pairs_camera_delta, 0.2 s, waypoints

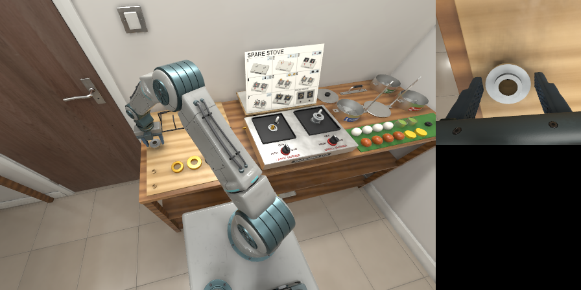R -313 -12 848, 0 58 82, 98 -17 13, 64. Base. Head -14 54. Camera 727, 0 -58 -81

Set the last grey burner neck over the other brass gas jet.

position x=+0 y=+0 z=+0 rotation rx=-0.7 ry=+0.1 rz=+0.0 grip=-22 | base forward=+0 left=+0 turn_left=+0.0 | head pan=+0.2 tilt=+0.0
